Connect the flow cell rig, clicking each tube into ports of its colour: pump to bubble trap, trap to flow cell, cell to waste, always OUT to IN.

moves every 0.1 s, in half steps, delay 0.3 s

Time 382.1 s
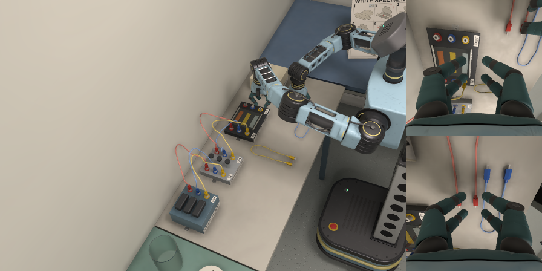C550 R558887603502600504592500461026t519479631i519521631m481521631r481479631e617831649 L517869596502600505593500462026t519521631i519479631m481479631r481521631e543801523

hold
R502512497t500502500i500499500m500498500r500501500
R504524498t500509497i500487496m500487496r500514495
R506538499500502500500t500504500i500496500m500496500r500503500
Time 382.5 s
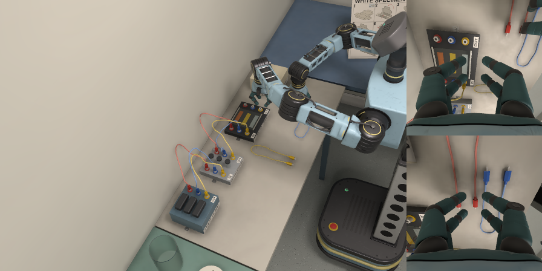C550 R559888604502600504592500461026t519479631i519521631m481521631r481479631e618831649 L518869597502600504592500462026t519521631i519479631m481479631r481521631e543801523

R506544499t500510496i500484494m500484494r500517493
R506544499t500498501i500502501m500502501r500498501
R504538498i500505502m500505502r500495502
R503528499
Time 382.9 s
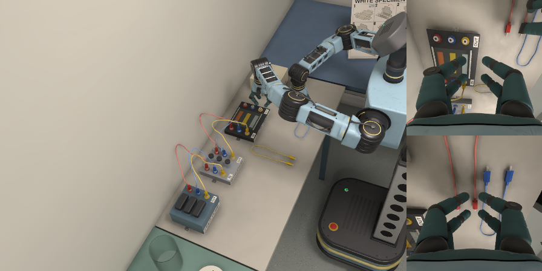C550 R559891604502600504592499460013t519485630i519514629m481514629r481486629e618833649 L518869597502600504592500462026t519521631i519479631m481479631r481521631e543801523

R503520499t500498501
hold
hold
hold
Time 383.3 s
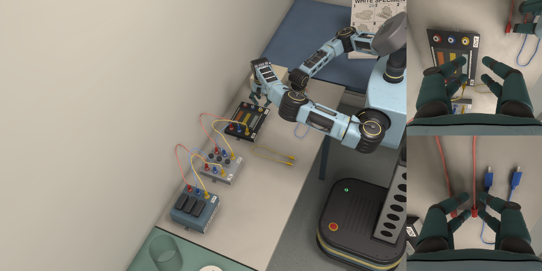C550 R559898604502600504592499460016t519484630i519515630m481515630r481485630e619835648 L518869597502600504593500462026t519521631i519479631m481479631r481521631e543801523

Rt500504500i500495500m500496500r500504500
R501504498
Rt500505500i500495500
Rt500505500i500495500m500496500r500504500
